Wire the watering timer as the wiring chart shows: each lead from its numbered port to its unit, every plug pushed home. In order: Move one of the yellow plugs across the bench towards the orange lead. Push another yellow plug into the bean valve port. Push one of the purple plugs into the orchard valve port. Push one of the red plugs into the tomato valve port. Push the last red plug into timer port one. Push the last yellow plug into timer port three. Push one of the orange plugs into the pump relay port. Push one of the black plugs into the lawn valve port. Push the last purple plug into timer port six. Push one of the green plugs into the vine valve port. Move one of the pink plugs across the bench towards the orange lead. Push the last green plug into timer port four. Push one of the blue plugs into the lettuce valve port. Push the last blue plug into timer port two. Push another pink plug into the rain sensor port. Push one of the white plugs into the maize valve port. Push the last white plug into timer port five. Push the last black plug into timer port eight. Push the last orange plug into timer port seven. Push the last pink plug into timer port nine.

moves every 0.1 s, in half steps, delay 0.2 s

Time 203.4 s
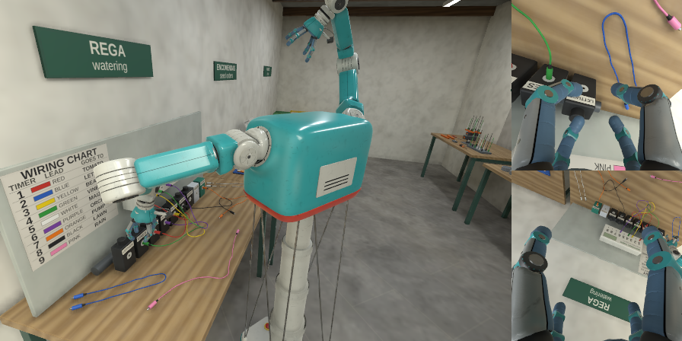C521 R543475548443577529441485421126t500427623i572500623m500572623r428500623e606488567 L396650443478597497579516440050t500532623i531500623m500468623r469500623e425562385

L425546425500474500500
L417548434499476502500
L409548442499476502500
L407548456499480502500
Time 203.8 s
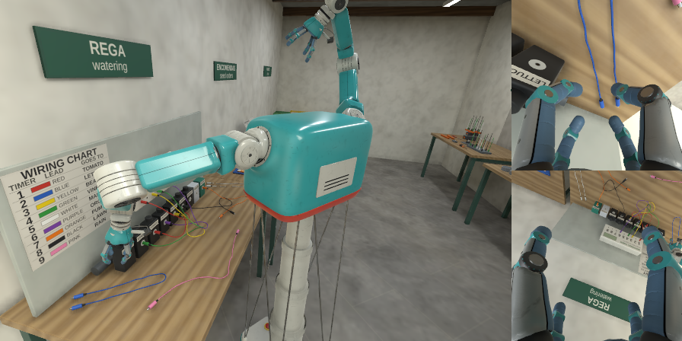C521 R543475548443577529441485421126t500427623i572500623m500572623r428500623e606488567 L377662425479597492590516459050t500532623i531500623m500468623r469500623e426566384

L410548465499484502500
L424548477499490502500
L441546488
L464542496
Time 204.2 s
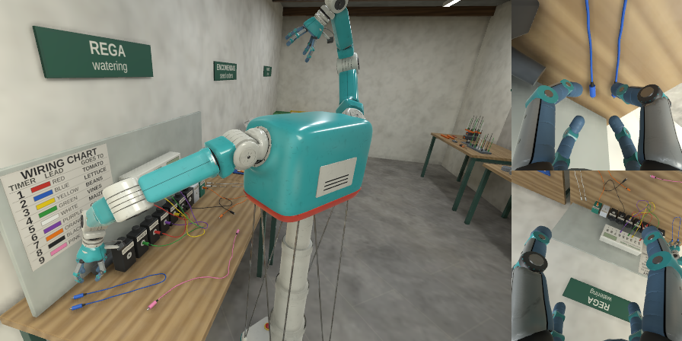C521 R542475548443577529441485421126t500427623i572500623m500572623r428500623e606488567 L360673418479597489594516469050t500532623i531500623m500468623r469500623e425580394

L482534498
L492518497
hold
hold
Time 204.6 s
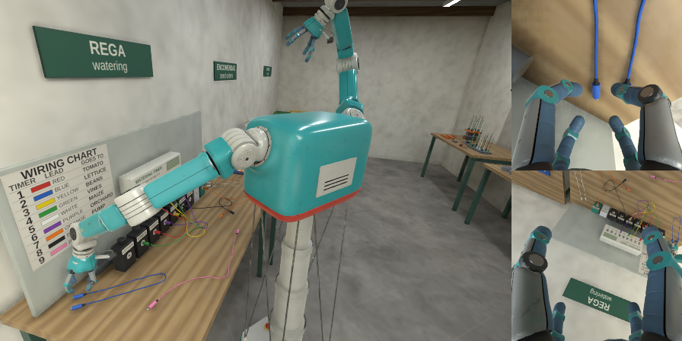C521 R542475548443577529441485421126t500427623i572500623m500572623r428500623e606488567 L356679418479597489594517469050t500532623i531500623m500468623r469500623e425588404

hold
L500500500t500496500i496500500m500504500r504500500
L502516501t500495500i495500500m500505500r505500500
L503532502t500495500i495500500m500505500r505500500
L503538502499500502500t500495500i495500500m500505500r505500500
